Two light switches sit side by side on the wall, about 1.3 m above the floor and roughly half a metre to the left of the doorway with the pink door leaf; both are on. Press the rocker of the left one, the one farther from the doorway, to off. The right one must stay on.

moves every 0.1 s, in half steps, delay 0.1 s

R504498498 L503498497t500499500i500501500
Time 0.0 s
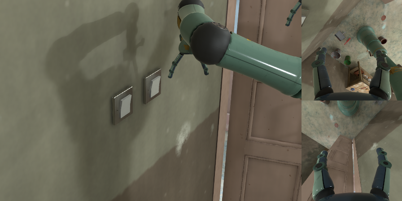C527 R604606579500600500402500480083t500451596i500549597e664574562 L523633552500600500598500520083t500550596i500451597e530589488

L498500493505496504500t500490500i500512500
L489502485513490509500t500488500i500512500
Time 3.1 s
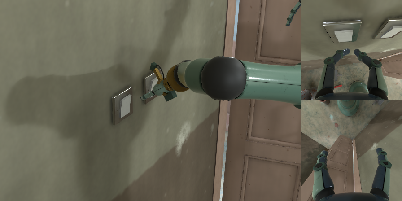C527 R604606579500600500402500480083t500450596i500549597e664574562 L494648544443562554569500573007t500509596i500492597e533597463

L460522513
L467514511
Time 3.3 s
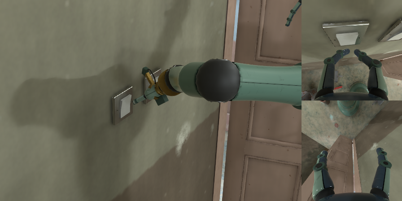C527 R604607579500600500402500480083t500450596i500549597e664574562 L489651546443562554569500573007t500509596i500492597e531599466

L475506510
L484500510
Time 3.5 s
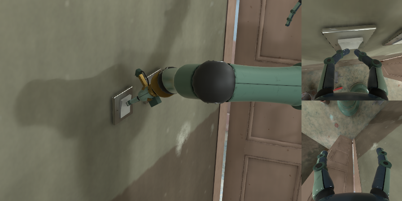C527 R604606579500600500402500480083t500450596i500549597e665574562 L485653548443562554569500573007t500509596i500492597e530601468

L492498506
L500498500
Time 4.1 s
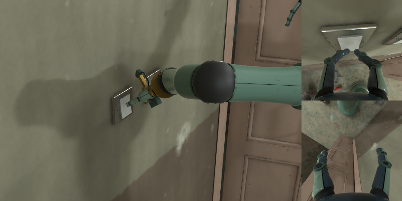C527 R604607579500600500402500480083t500450596i500549597e664574562 L486653547442562554569500573007t500509596i500491597e530601468

hold
hold
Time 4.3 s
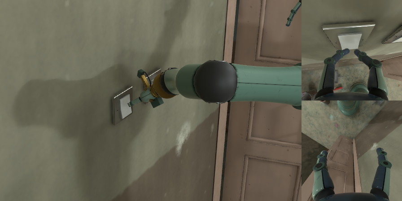C527 R604606579500600500402500480083t500450596i500549597e665574562 L487652546442561554569500573007t500509596i500491597e530601468

hold
hold
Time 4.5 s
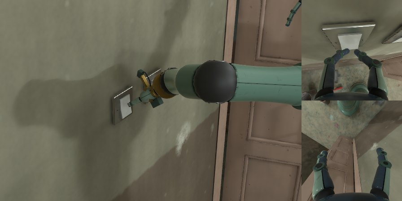C527 R604606579500600500402500480083t500450596i500549597e664574562 L487653546443562554569500573007t500509596i500491597e530601468

hold
hold
L504498498
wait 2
L530480481t500506501i500494500
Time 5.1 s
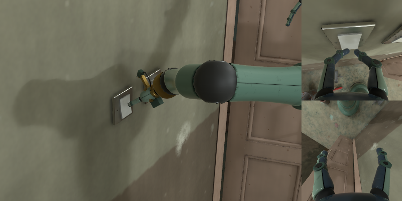C527 R604606579500600500402500480083t500450596i500549597e665574562 L487653546443562554569500573007t500509596i500491597e530601468

L558462463t500518501i500482500
L570448453t500529500i500471499
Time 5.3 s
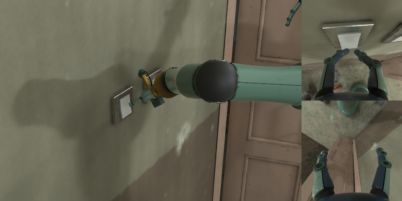C527 R604607579500600500402500480083t500450596i500549597e665574562 L489651545443562554569500573009t500510596i500490597e531599466

L573440452t500532499i500465499
L564444460t500524499i500474499
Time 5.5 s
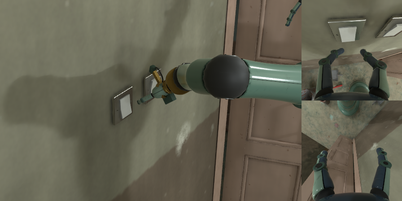C527 R604606579500600500402500480083t500450596i500549597e665574562 L497646540442561554569500573038t500526597i500477598e536594460

L549456468
L527474481
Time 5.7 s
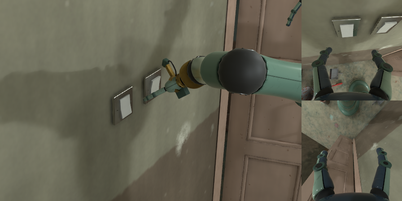C527 R604606579500600500402500480083t500450596i500549597e665574562 L504639535442561554569500573079t500545597i500456598e541589455

hold
hold
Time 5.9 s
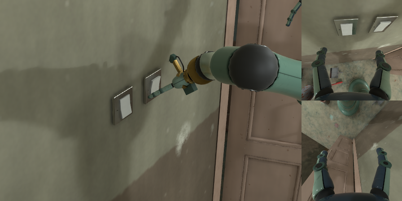C527 R604606579500600500402500480083t500450596i500549597e664574562 L507636533442561554569500573083t500550596i500451597e544586453

hold
hold
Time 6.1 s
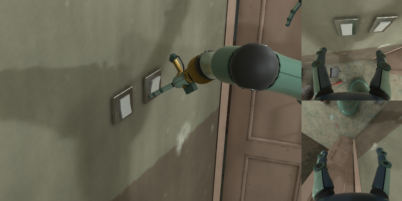C527 R604607579500600500402500480083t500450596i500549597e664574562 L507636533443562554569500573083t500550596i500451597e544586452

hold
hold
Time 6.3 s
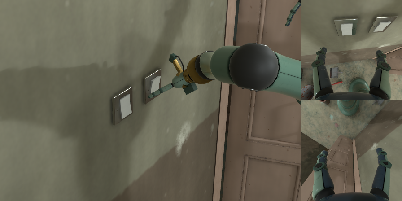C527 R604607579500600500402500480083t500450596i500549597e664574562 L507636533443562554569500573083t500550596i500451597e544586452

L504498498
hold
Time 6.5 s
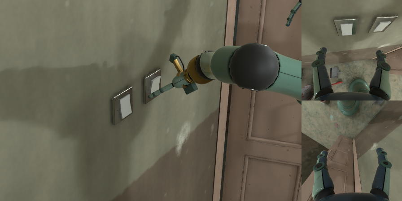C527 R604606579500600500402500480083t500450596i500549597e664574562 L507636533443562554569500573083t500550596i500451597e544586452

hold
hold
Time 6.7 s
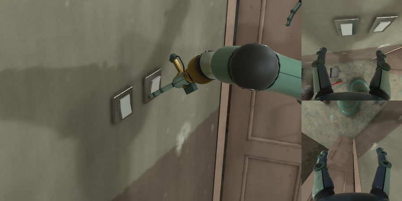C527 R604606579500600500402500480083t500450596i500549597e664574562 L507636533443562554569500573083t500550596i500451597e544586452

hold
hold
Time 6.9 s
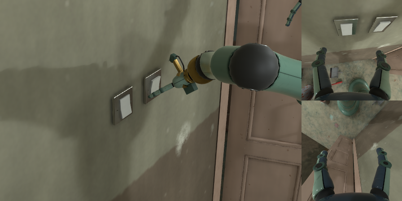C527 R604606579500600500402500480083t500450596i500549597e664574562 L507636533443562554569500573083t500550596i500451597e544586452

hold
hold
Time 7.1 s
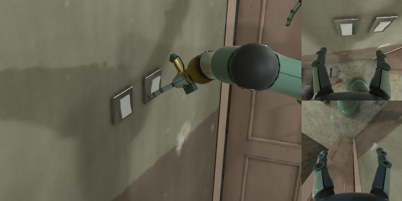C527 R604606579500600500402500480083t500450596i500549597e664574562 L507636533443562554569500573083t500550596i500451597e544586452

done
